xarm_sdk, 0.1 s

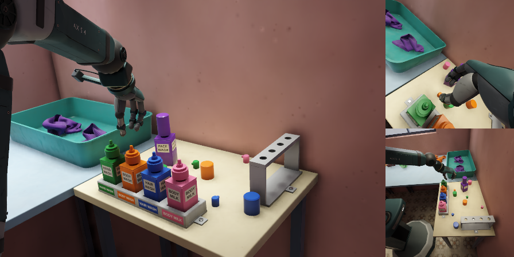R 563 296 954, -9 16 -98, 97 24 -5, 33, tips 15 24 124, 24 72 125, 7 72 125. Base. Camera 7 -395 1269, 71 61 -35, 63 -78 -7
arm.set_servo_cartesian([562.9, 296.3, 954.1, -177.3, -10.3, 103.4])
arm.set_gripper_position(294)
arm.move_thumb(15.2, 23.8, 124.2)
arm.move_index(23.6, 71.8, 125.2)
arm.move_middle(6.7, 72.3, 125.3)
base.move(0.0, 0.0, 0.0)

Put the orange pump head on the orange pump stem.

arm.set_servo_cartesian([586.8, 291.0, 915.0, -175.3, -13.3, 96.3])
arm.set_gripper_position(311)
arm.move_thumb(15.5, 21.5, 124.3)
arm.move_index(23.3, 71.3, 125.2)
arm.move_middle(6.7, 71.7, 124.9)
base.move(0.1, 0.0, 0.0)
